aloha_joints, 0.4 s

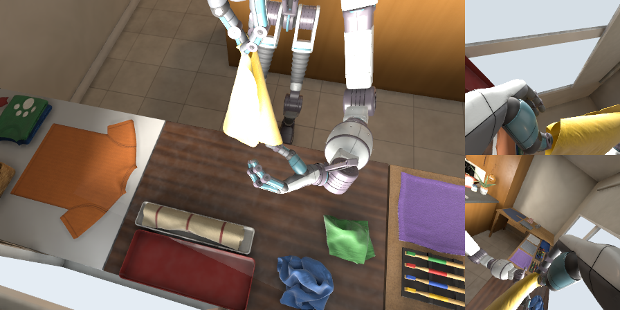R joints 146 29 -83 72 139 -79 -37, 715 11 1455, -1 18 -98, 0 98 18, 0, tips 20 53 153, 31 66 156, 6 61 155. L joints 54 19 -11 92 120 -55 33, 757 62 1112, -33 -85 42, -93 36 1, 50, tips 22 -23 153, 30 -93 155, 6 -93 154. Torso joints 435. Base. Camera 1102 118 1812, -42 -17 -89, -26 96 -7
[0.948, 0.324, -0.191, 1.611, 2.098, -0.955, 0.584, 0.42, 0.022, -0.023, 0.153, 0.030, -0.093, 0.155, 0.006, -0.093, 0.154, 2.545, 0.506, -1.456, 1.251, 2.425, -1.380, -0.647, 0.00, 0.020, 0.053, 0.153, 0.031, 0.066, 0.156, 0.006, 0.061, 0.155, 0.435, 0.000, 0.000, 0.000]

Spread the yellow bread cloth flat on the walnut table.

[0.945, 0.312, -0.217, 1.656, 2.064, -0.910, 0.617, 0.42, 0.022, -0.022, 0.153, 0.030, -0.093, 0.155, 0.006, -0.093, 0.155, 2.545, 0.506, -1.456, 1.250, 2.425, -1.380, -0.647, 0.00, 0.025, 0.082, 0.140, 0.029, 0.043, 0.145, 0.007, 0.050, 0.149, 0.435, 0.000, 0.000, 0.000]
